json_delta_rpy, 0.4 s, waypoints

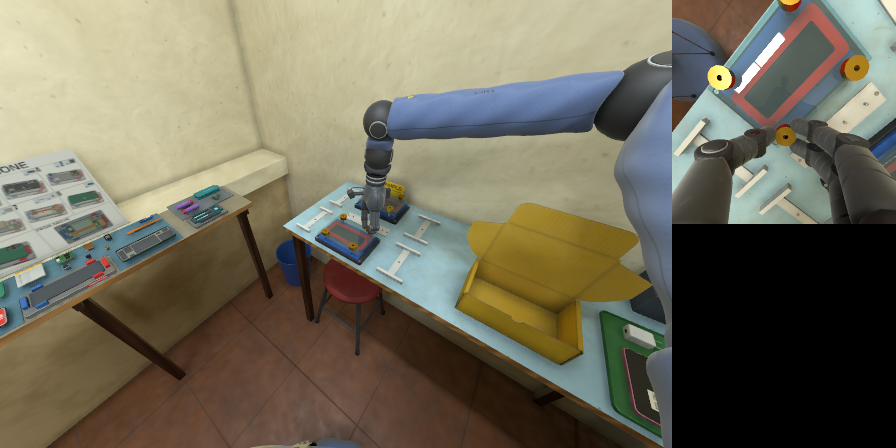R 745 -38 66, 0 0 -100, 99 17 0, 16, tips 0 -21 177, 15 17 178, -15 19 179. Base. Camera 141 7 580, 76 10 -64, 12 -99 0

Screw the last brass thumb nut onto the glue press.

{"arm": {"position": {"x": 0.4, "y": 0.2, "z": -0.6}, "rotation": {"roll": 0.0, "pitch": 0.1, "yaw": 15.3}, "grip": 0.17, "thumb": {"thumb_x": 0.0, "thumb_y": -5.9, "thumb_z": -0.4}, "index": {"index_x": 0.0, "index_y": 5.5, "index_z": -0.1}, "middle": {"middle_x": 0.0, "middle_y": 5.6, "middle_z": -0.6}}, "base": {"forward": 0.0, "left": -0.1, "turn_left": 0.0}}
